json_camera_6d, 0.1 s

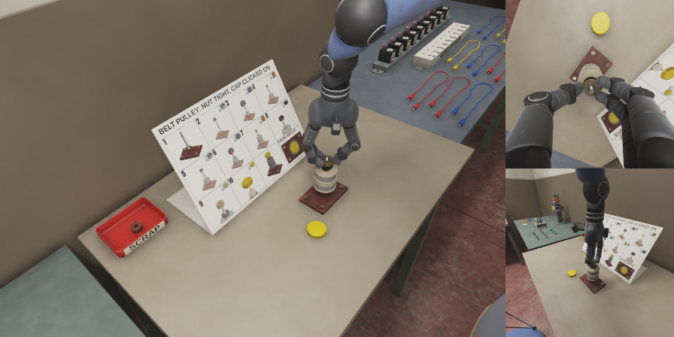R 187 -28 909, 6 73 68, -99 -5 15, 19, tips 0 -21 176, 15 21 178, -15 20 178. Base. Camera 743, -7 -74 -67
{"arm": {"position": [0.187, -0.028, 0.909], "rotation": [-0.145, 0.679, -0.719, -0.987, -0.053, 0.149], "gripper": 0.019, "thumb": [0.000, -0.021, 0.176], "index": [0.015, 0.021, 0.178], "middle": [-0.015, 0.020, 0.178]}, "base": [0.000, 0.000, 0.000]}

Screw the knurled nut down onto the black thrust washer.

{"arm": {"position": [0.188, -0.028, 0.908], "rotation": [-0.237, 0.670, -0.703, -0.969, -0.116, 0.216], "gripper": 0.021, "thumb": [0.000, -0.023, 0.176], "index": [0.015, 0.022, 0.178], "middle": [-0.015, 0.022, 0.178]}, "base": [0.000, 0.000, 0.000]}
